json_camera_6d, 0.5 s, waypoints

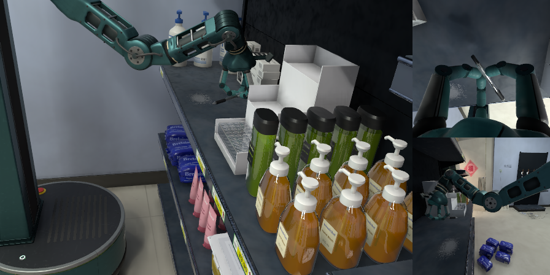R 102 -127 1147, 5 87 50, -49 46 -74, 6, tips 0 -8 136, 15 9 136, -7 4 137. Camera 1216, 7 -89 -45
{"arm": {"position": [0.102, -0.127, 1.147], "rotation": [0.872, 0.202, -0.447, -0.487, 0.457, -0.744], "gripper": 0.006, "thumb": [0.000, -0.008, 0.136], "index": [0.015, 0.009, 0.136], "middle": [-0.007, 0.004, 0.137]}}

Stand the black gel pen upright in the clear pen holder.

{"arm": {"position": [0.088, -0.154, 1.026], "rotation": [0.722, -0.017, -0.692, -0.426, 0.777, -0.464], "gripper": 0.000, "thumb": [0.000, 0.000, 0.130], "index": [0.004, 0.002, 0.129], "middle": [0.004, -0.002, 0.128]}}
